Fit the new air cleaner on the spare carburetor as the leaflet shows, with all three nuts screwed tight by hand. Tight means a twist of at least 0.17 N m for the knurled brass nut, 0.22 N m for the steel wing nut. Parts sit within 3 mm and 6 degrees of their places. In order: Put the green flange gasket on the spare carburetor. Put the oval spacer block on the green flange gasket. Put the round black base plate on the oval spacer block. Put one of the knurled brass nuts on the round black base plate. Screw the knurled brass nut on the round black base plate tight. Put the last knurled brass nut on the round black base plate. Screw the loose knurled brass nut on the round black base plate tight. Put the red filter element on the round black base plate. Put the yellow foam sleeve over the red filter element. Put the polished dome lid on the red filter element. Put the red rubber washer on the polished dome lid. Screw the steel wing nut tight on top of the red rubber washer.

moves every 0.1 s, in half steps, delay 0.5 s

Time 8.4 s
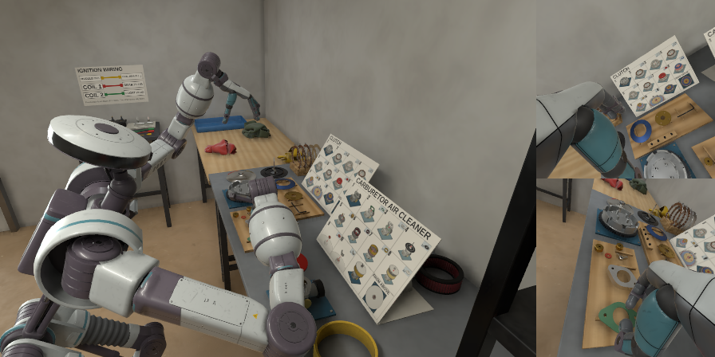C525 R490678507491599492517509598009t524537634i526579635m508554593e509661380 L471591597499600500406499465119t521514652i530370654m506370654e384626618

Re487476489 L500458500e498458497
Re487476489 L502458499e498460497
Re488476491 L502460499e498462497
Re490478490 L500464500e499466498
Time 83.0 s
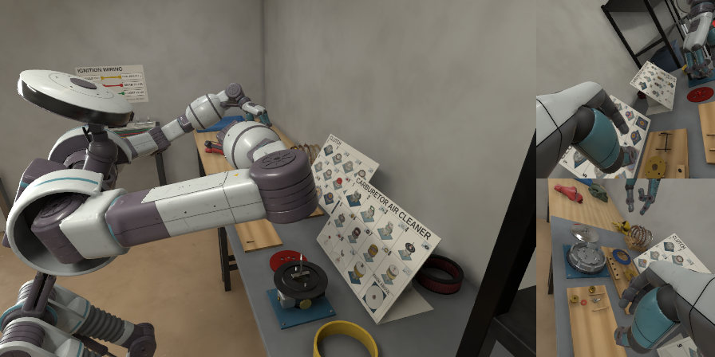C525 R480635522500600500543500590032t521532653i533584654m509584654e508570389 L493617613529593475430538561012t522465653i523419655m509446592e366624616

R469566558503496498500e503536572 Le500500500
R468566556e500544572
R469570555504496500500e498550568
R478568545
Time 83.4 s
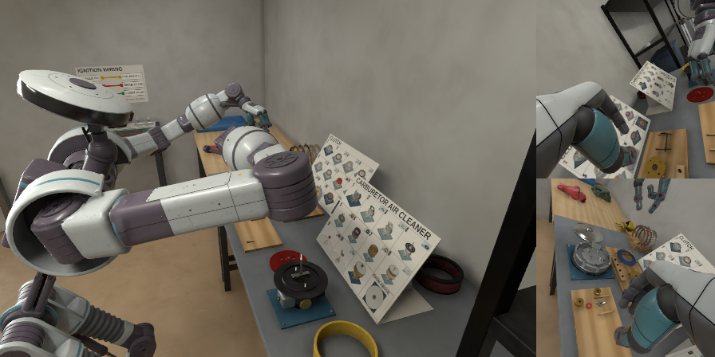C525 R476644530500600500541500591032t521532653i533584654m509584654e510577402 L493618613529593475430538561012t522465653i523419655m509446592e366624616

R484568532
R491560524
R496554516
R497534506
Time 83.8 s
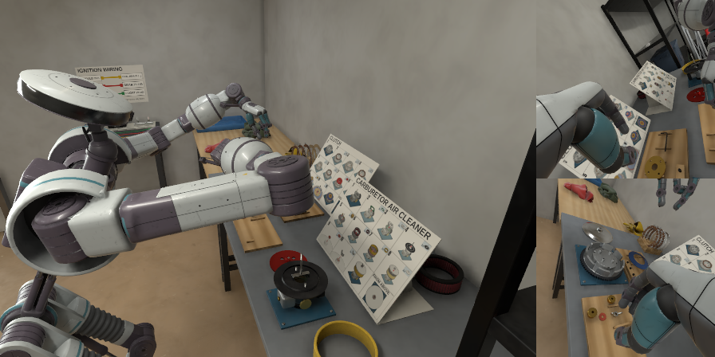C525 R469659543500600501539499592032t521532653i533584654m509584654e510585418 L493617613529593475430538561012t522465653i523419655m509446592e366624616

R498512501
hold
hold
R494514506
